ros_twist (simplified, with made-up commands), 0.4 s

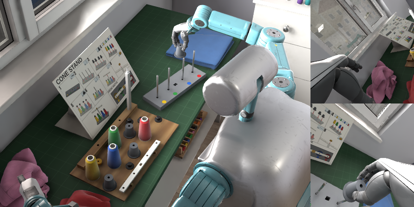R 620 -469 959, 0 1 -100, 95 -30 0, 25, tips 15 25 124, 24 65 125, 6 66 125. L 515 459 996, 34 -14 -93, -88 31 -36, 96, tips 15 12 123, 21 -106 124, 4 -106 125. Base. Camera -173 812 2034, 43 -59 -69, -81 -59 0

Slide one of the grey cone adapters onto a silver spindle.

right_twist: {linear: {x: 0.045, y: -0.165, z: -0.032}, angular: {x: -0.01, y: 0.01, z: -0.27}}
right_gripper: {position: 0.011}
right_thumb: {thumb_x: 0.000, thumb_y: 0.000, thumb_z: 0.000}
right_index: {index_x: 0.000, index_y: 0.000, index_z: 0.000}
right_middle: {middle_x: 0.000, middle_y: 0.000, middle_z: 0.000}
left_twist: {linear: {x: 0.000, y: 0.000, z: 0.000}, angular: {x: 0.00, y: 0.00, z: 0.00}}
left_gripper: {position: 0.096}
left_thumb: {thumb_x: 0.000, thumb_y: 0.000, thumb_z: 0.000}
left_index: {index_x: 0.000, index_y: 0.000, index_z: 0.000}
left_middle: {middle_x: 0.000, middle_y: 0.000, middle_z: 0.000}
cmd_vel: {linear: {x: 0.000, y: 0.000}, angular: {z: 0.000}}
